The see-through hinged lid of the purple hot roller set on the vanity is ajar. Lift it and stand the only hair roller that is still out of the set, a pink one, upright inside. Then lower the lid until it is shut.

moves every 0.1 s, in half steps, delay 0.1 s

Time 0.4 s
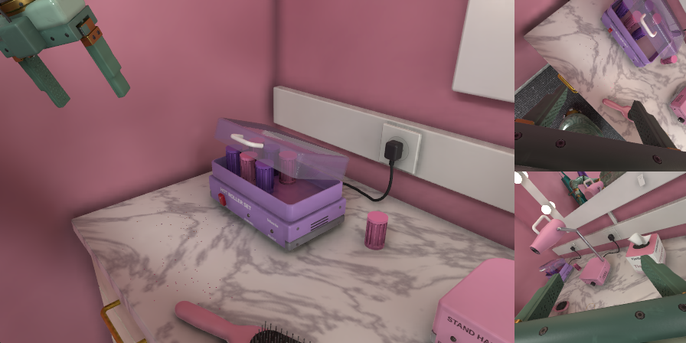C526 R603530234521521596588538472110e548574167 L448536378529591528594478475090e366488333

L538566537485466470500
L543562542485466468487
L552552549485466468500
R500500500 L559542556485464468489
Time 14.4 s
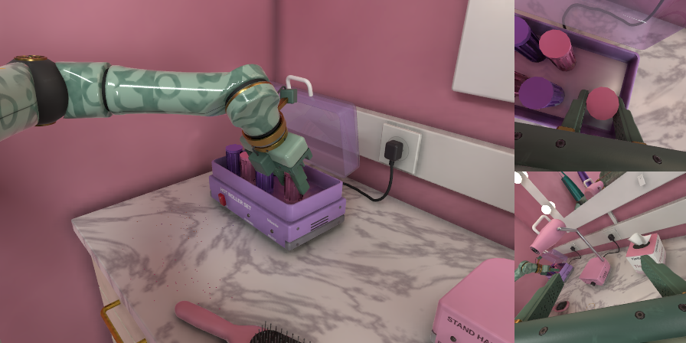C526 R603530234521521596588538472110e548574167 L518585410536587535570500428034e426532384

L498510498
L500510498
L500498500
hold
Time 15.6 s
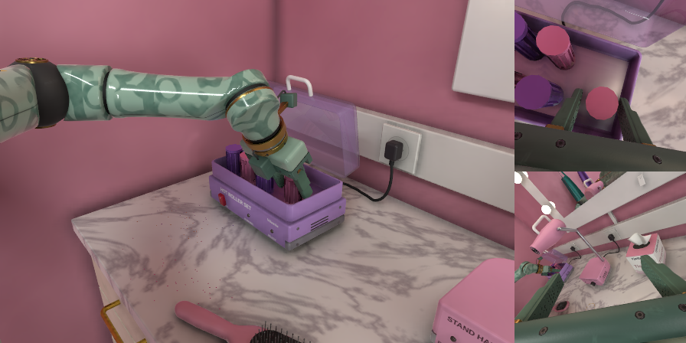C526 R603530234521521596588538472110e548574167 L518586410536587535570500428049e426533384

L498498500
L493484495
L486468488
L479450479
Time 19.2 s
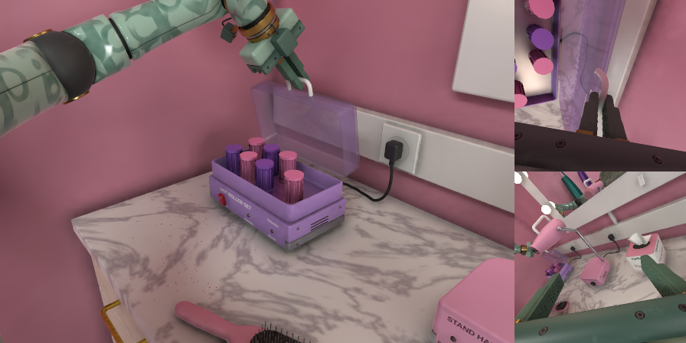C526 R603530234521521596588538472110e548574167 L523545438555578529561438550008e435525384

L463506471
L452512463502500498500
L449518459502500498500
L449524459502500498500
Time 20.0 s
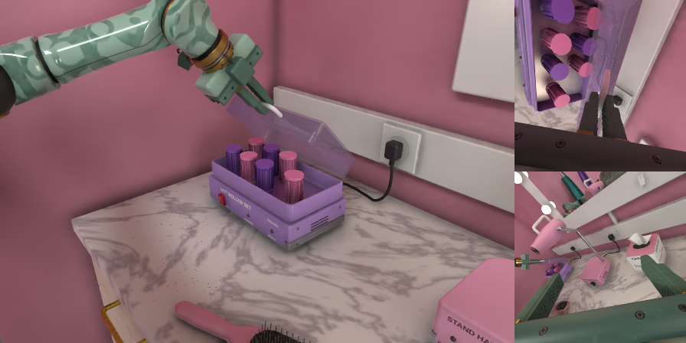C526 R603530234521521596588538472110e548574167 L504554424559574532558433547008e408530381

L461548469502500498500
L463552471502502498500
L466556473504502497500
L470558476506500497500
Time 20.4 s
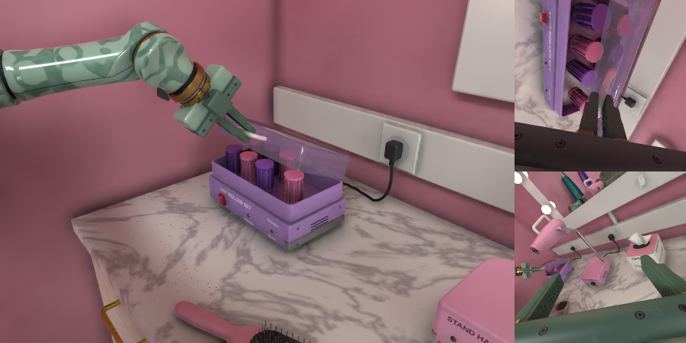C526 R603530234521521596588538472110e548574167 L497565417561572533556431546008e395531377

L475558479505500495500
L482548485505502495500
L484538488
L489524492504502499500
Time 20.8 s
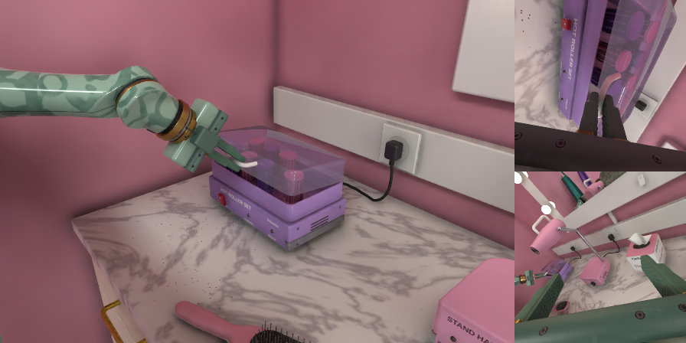C526 R603530234521521596588538472110e548574167 L493576414564567536552427544007e388530373

L491514493
L493508495
L493504495
L493502495
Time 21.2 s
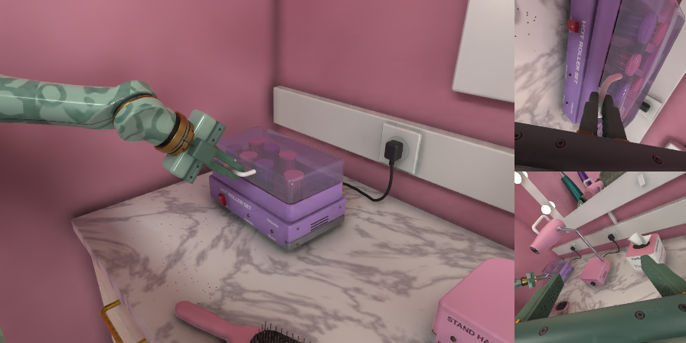C526 R603530234521521596588538472110e548574167 L492580414565566536551426543007e387530373

L493502495
L495504495502500502500
hold
L493506495
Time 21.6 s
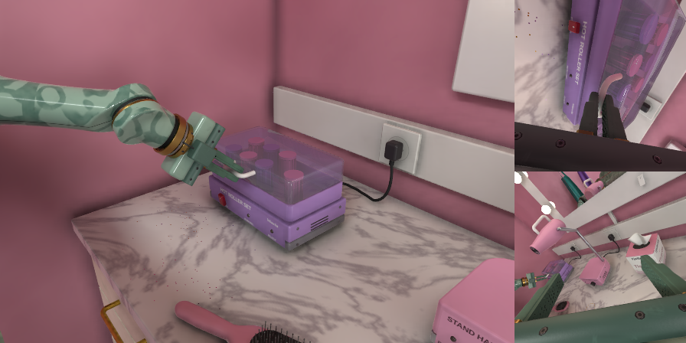C526 R603530234521521596588538472110e548574167 L492580414565566537551425543007e387530372

hold
hold
hold
L498500500500500500500
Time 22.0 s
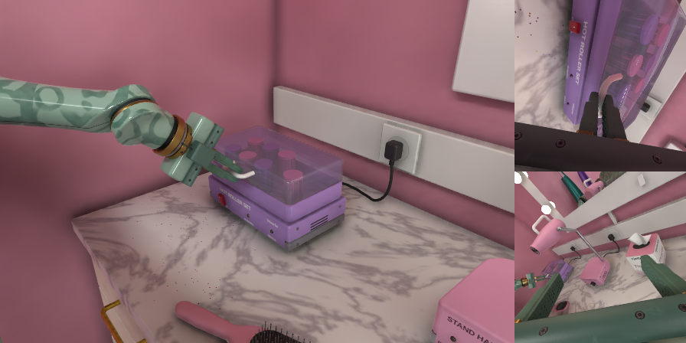C526 R603530234521521596588538472110e548574167 L491580413566566537551425543007e387530372

hold
L498500498
hold
L495500497500500502512
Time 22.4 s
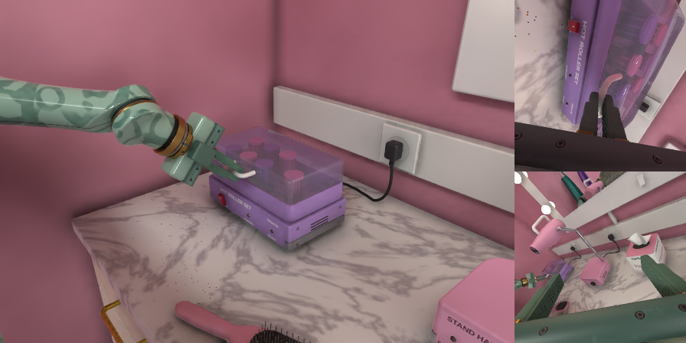C526 R603530234521521596588538472110e548574167 L492580414566565538550425543007e387530372

hold
L496496499500502502503
L487488492501502504500
L471472482501502504519
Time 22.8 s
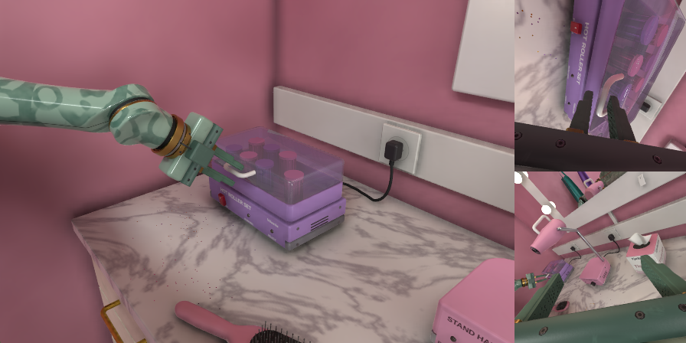C526 R603530234521521596588538472110e548574167 L491580413565566537551425543022e387529372

L462450477495500507500
L463430479490498512524
L469422482484500516500
L475420483483500521515
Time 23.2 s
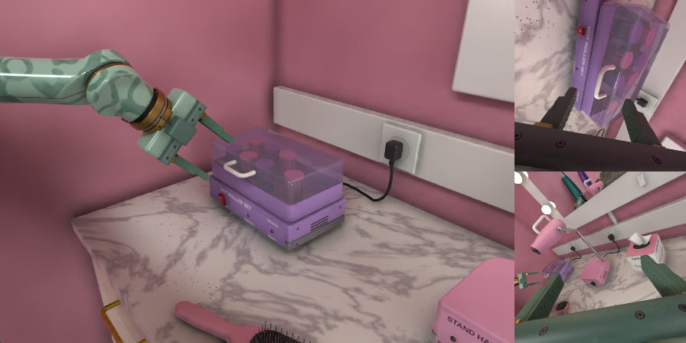C526 R603530234521521596588538472110e548574167 L483568409560572534556431546065e381524368

L482428487483502521500
L486440490486502516500
L491464493491500509500
L495486497
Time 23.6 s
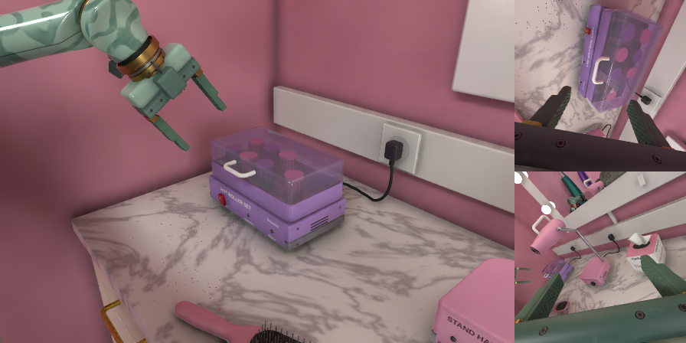C526 R603530234521521596588538472110e548574167 L479554406550582526565444552080e383524370

L500496500498500500500
hold
hold
hold
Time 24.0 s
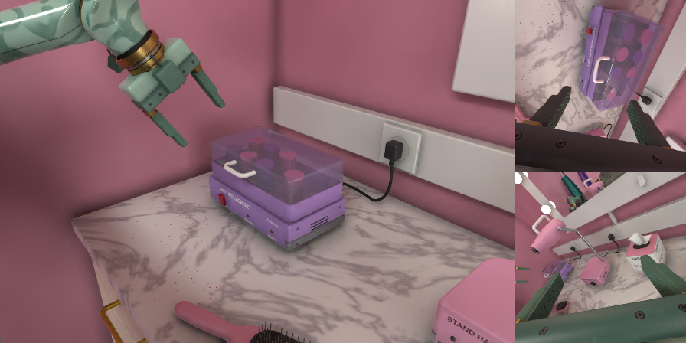C526 R603530234521521596588538472110e548574167 L479553406550583525565446553080e384524370

hold
hold
hold
hold
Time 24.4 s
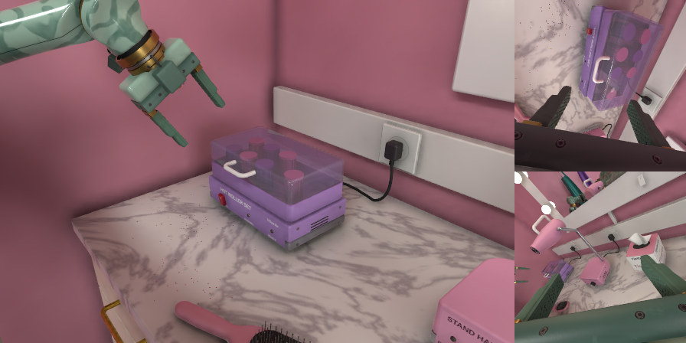C526 R603530234521521596588538472110e548574167 L479553406550583525565445553080e384524370

hold
hold
hold
hold
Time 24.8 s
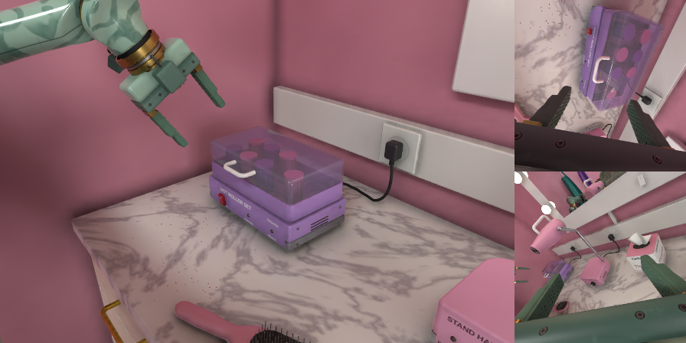C526 R603530234521521596588538472110e548574167 L479553406550583525565445553080e384524370

hold
hold
hold
hold
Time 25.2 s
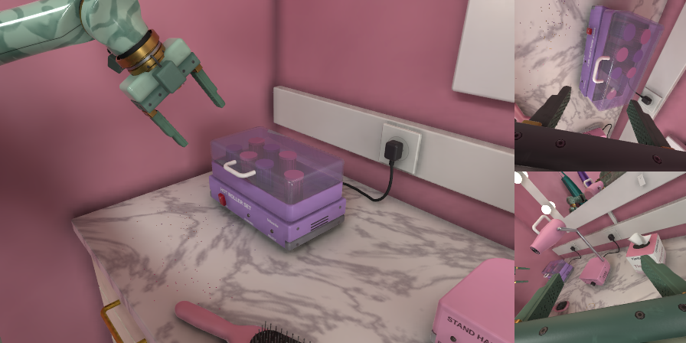C526 R603530234521521596588538472110e548574167 L479553406550583525565445553080e384524370

done
